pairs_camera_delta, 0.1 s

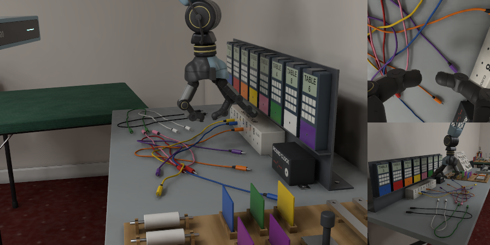R 67 -9 1192, 6 96 28, 97 -12 22, 20, tips 0 -23 158, 30 125 156, 0 21 160, -30 122 159. Base. Camera 411, -3 -96 -27

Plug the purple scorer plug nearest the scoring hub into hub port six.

position x=+1 y=-1 z=-2 rotation rx=+0.1 ry=+20.6 rz=+6.2 grip=-1 thumb thumb_x=+0 thumb_y=+0 thumb_z=+0 index index_x=+0 index_y=+0 index_z=+0 middle middle_x=+0 middle_y=+0 middle_z=+0 ring ring_x=+0 ring_y=+3 ring_z=-3 | base forward=+0 left=+0 turn_left=+0.0
